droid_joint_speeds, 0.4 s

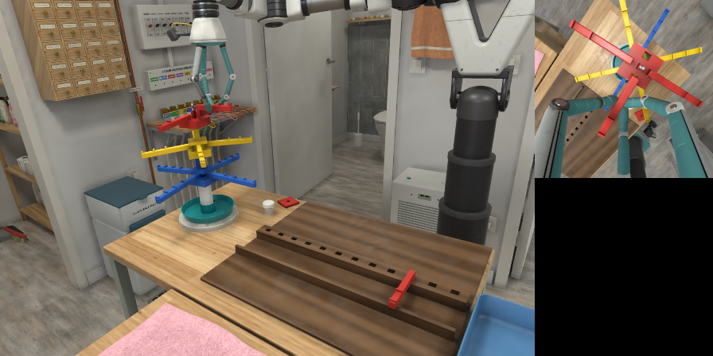R joints 75 74 -63 82 -98 99 -3, 512 -507 1171, 4 -2 -100, -99 -16 -4, 5, tips 0 -16 198, 5 2 198, -4 2 197. Torso joints 535. Base. Camera 1140 169 1339, -71 -59 -38, -61 79 -7

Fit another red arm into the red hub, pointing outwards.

[-0.05, 0.01, -0.01, 0.01, 0.00, -0.06, 0.01, 0.85, 0.000, 0.003, -0.002, 0.003, 0.000, -0.001, -0.003, 0.002, 0.001, 0.000, 0.000, 0.000, 0.000]
